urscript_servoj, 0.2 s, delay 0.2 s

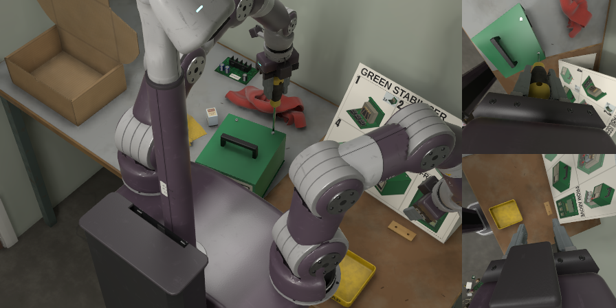R joints 27 5 65 79 51 40 -152, 428 -250 1099, 27 42 -87, 96 -19 21, 54. L joints 3 36 28 75 0 41 -118, 519 212 1095, 1 0 -100, 90 -43 1, 33. Torso joints 907. Base. Camera -528 -502 2313, 50 41 -76, 63 -77 0
servoj([0.4696, 0.0900, 1.1359, 1.3812, 0.8965, 0.6907, -2.6519]) # right
rq_move(108) # right
servoj([0.0516, 0.6245, 0.4831, 1.3064, -0.0016, 0.7188, -2.0631]) # left
rq_move(165) # left
set_torso([0.907])
set_base([0.000, 0.000, 0.0000])

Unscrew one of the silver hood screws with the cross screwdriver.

servoj([0.0542, 0.6321, 0.4902, 1.3064, 0.0018, 0.7028, -1.9414]) # left
rq_move(255) # left
set_base([0.000, 0.000, -0.0001])
